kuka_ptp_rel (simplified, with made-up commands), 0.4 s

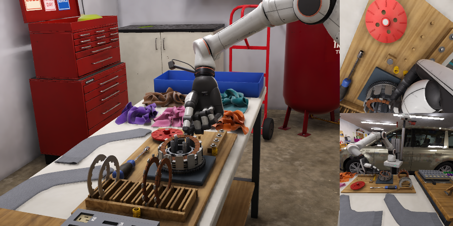R joints 10 44 73 -5 104 27, 652 75 109, -28 91 -31, -4 -34 -94, 0, tips 21 56 177, 23 77 178, 9 64 89, -15 61 79, -31 59 72. Torso joints 453. Base. Camera 11 933 506, 61 -74 -30, -78 -63 -4

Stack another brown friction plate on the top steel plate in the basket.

PTP_REL {A1 -6.79, A2 -8.17, A3 7.60, A4 -8.54, A5 -15.41, A6 17.33}
GRIP(1.2)
SET_thumb({thumb_x -0.2, thumb_y -6.3, thumb_z -0.1})
SET_index({index_x -0.9, index_y 3.4, index_z 0.4})
SET_middle({middle_x 0.1, middle_y -2.9, middle_z 9.4})
SET_ring({ring_x 0.0, ring_y -2.5, ring_z 8.0})
SET_little({little_x -0.3, little_y -2.4, little_z 6.1})
